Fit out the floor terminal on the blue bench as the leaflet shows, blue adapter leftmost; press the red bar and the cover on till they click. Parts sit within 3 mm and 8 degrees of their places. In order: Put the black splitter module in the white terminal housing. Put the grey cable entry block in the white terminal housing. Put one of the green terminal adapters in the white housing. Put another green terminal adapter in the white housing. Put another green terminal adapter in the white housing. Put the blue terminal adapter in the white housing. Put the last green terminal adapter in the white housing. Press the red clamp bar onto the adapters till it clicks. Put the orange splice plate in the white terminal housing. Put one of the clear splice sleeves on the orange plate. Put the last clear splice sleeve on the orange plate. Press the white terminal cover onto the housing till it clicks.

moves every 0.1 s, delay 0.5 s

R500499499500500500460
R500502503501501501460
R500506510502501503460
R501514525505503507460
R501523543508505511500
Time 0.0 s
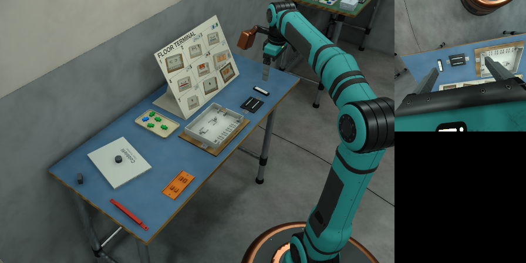C543 R573696542500600500444500417110

R502530560511507515500
R502534571514508518500
R503535572515509518500
R503534566515508516500
R502533554513507513500
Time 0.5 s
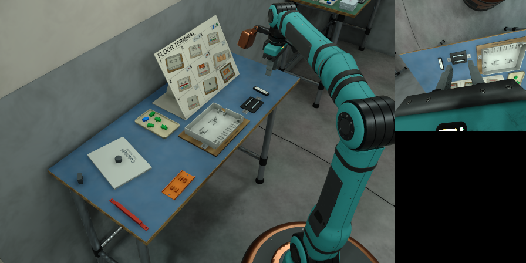C543 R573700549494600504442500419036

R502533542510505510500
R502534528507504507500
R501535516505502504500
R500536507
R500536502
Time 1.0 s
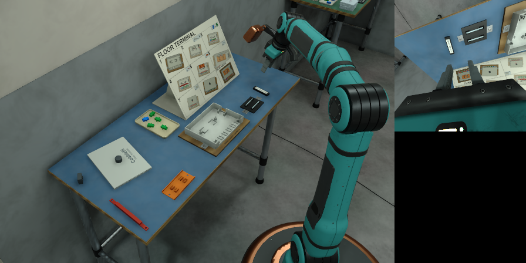C543 R574715576473593523433499425036

R500535500
R501532499
R500526498
R500519498
R500511499
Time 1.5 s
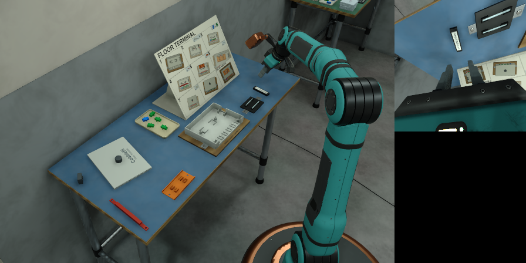C543 R574730584468590530431500428036

hold
hold
hold
hold
hold
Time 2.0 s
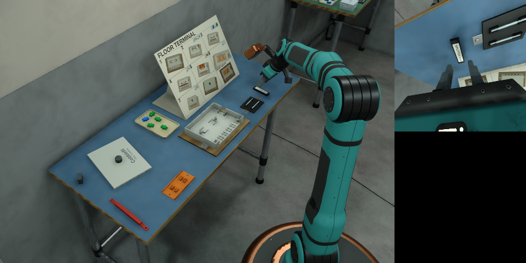C543 R574741584468590531431500428036

R500498498
R500497498
hold
R501497498
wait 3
R500500499
R499504499
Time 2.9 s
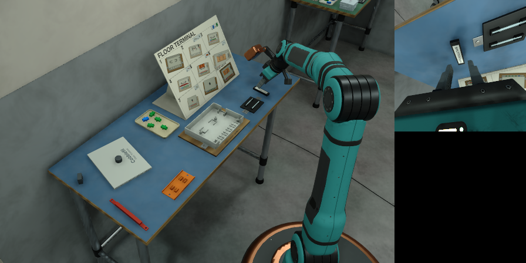C543 R574741584468590531431500428036

R499510499
R499514499
R500515499
R500513499
R500510499
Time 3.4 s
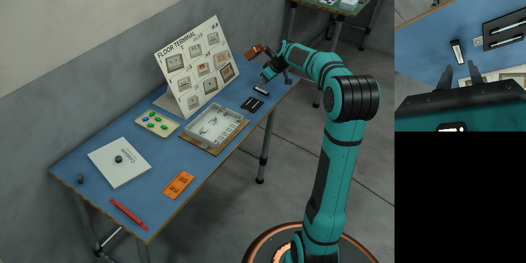C543 R574741584468590531431500428036

R500507499
R500505499
hold
hold
hold
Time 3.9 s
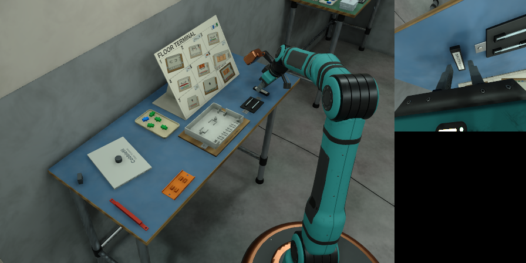C543 R574748584468590531431500428036

R500499498500500500475
hold
hold
hold
hold
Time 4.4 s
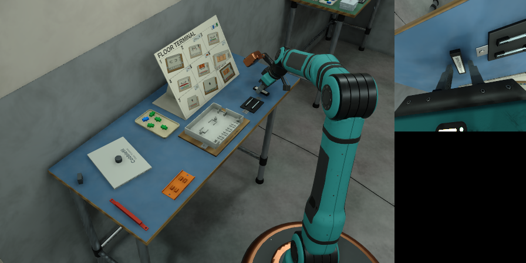C543 R574749584468590531431500428036

R500498499500500500492
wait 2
R501493499
R500486498500501500500
R494474493500505500500
R486465485500510500500
R474458473501517500500
R465457463501524500500
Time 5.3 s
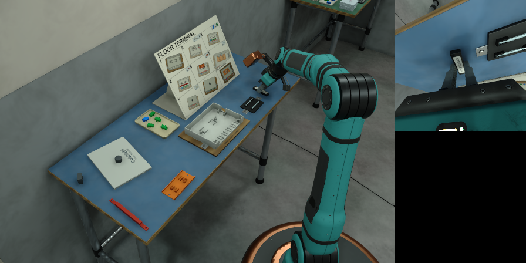C543 R574749584468590530431500428019

R457463456501530500500
R453471452500532500500
R452482451500533501500
R452490450500533501500
R452495450500534501500
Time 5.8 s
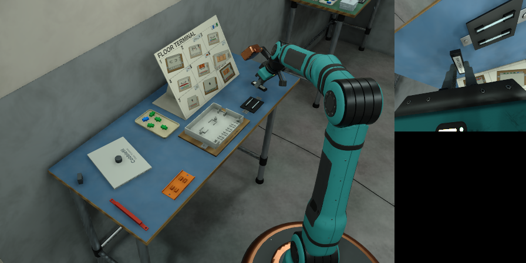C543 R567736577474590535420500440019

R451498449500534500500
R450498448500535500500
R449499446500536500500
R449499446500536501500
R451500447500535501500
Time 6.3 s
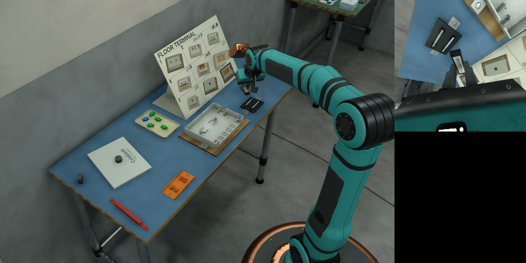C543 R547729557492590543401500483019

R456506452499531500500
R462514459499527500500
R470521468499521500500
R479526477499515500500
R488525486499509501500
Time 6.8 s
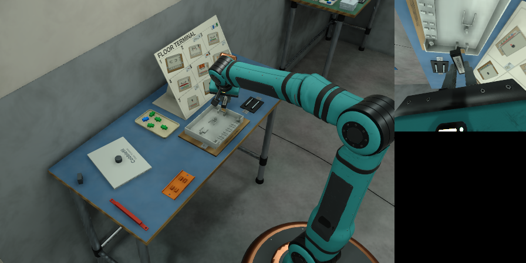C543 R526729536514589543406499533019

R494519493499505501500
R499512497
hold
hold
hold
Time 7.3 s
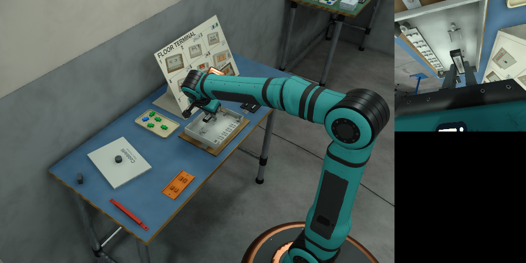C543 R514737523526589537419500558019

hold
hold
hold
R500499500
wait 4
R501503499
R501508499500500499500
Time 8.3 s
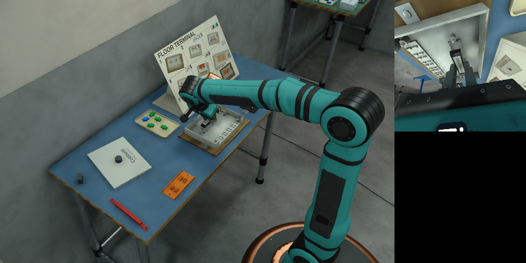C543 R514740523526590535420499560019

R501512499
R501512499
R501510499
R501507500
R500506500
R500504500
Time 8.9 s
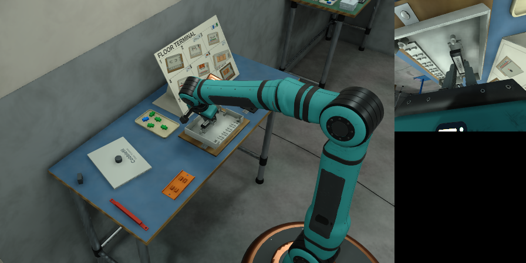C543 R514742523527590535420500560019

hold
R501500499
hold
hold
R500499499500500500510
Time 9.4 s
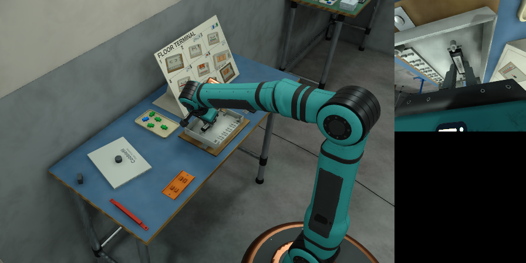C543 R514746523527590535420500560019

R500499499500500500508
hold
hold
R501496499
R501490499
R499480499500499500500
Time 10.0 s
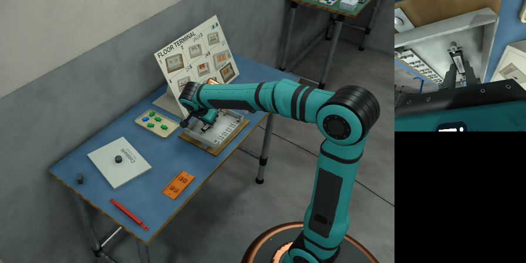C543 R514747523527590535420500560027

R496468497500497500500
R487461492500492500519
R474458484500484500500
R458465475500474500500
R443476468501466500500
R434487462501460500500
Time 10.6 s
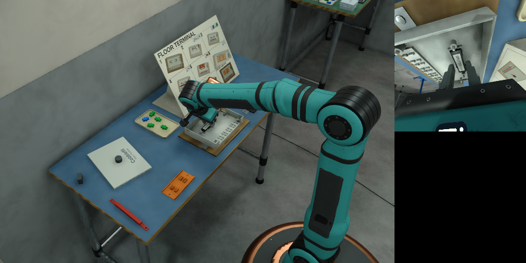C543 R514743523527590535420500560027

R429494459501457501500
R427498457500456501500
R427499457500456501500
R427499457500456501500
R428499457500456502500
